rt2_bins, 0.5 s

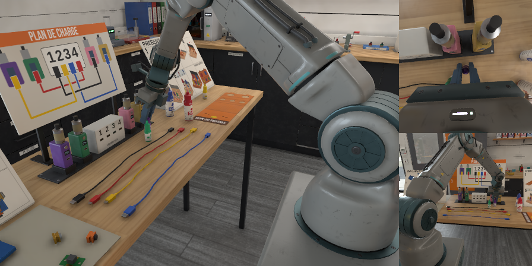R 666 -278 56, 37 0 -93, 0 -100 0, 16. Base. Camera 114 460 427, 39 -82 -42, -90 -43 0

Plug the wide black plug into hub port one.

0 133 122 130 128 128 128 230 128 128 128
